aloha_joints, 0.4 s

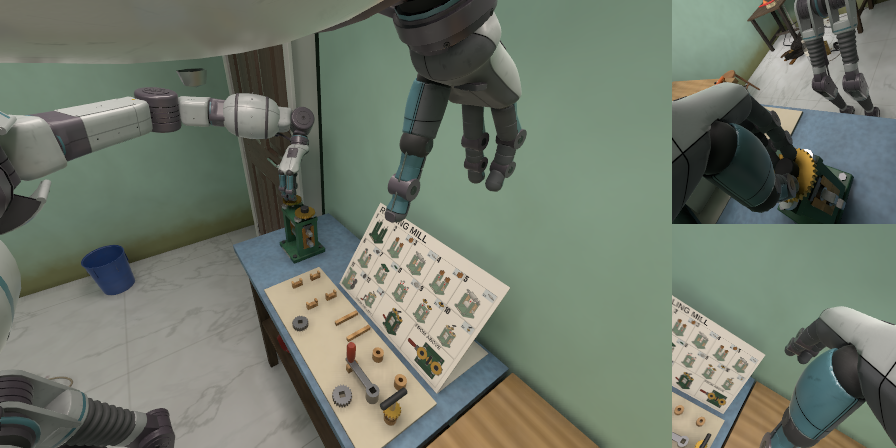R joints 14 120 20 118 -79 60 -140, 578 -381 567, 0 0 -100, 100 0 0, 119, tips 21 -14 152, 30 130 154, 6 130 155. L joints 104 47 -99 70 129 -95 -112, 704 321 215, -2 -3 -100, 69 72 -4, 17, tips 21 -40 153, 34 -77 154, 9 -77 155. Torso joints 528. Camera 311 -566 721, 46 70 -56, 83 -55 -1
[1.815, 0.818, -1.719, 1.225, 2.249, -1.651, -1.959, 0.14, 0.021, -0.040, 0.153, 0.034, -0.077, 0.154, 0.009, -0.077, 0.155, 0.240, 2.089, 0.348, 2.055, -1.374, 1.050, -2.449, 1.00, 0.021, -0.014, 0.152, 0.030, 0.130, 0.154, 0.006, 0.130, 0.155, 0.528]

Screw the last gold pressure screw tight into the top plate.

[1.816, 0.792, -1.723, 1.201, 2.232, -1.700, -2.010, 0.00, 0.021, -0.050, 0.150, 0.033, -0.073, 0.153, 0.009, -0.071, 0.153, 0.238, 2.088, 0.348, 2.054, -1.373, 1.048, -2.450, 1.00, 0.021, -0.014, 0.152, 0.030, 0.130, 0.154, 0.006, 0.130, 0.155, 0.528]
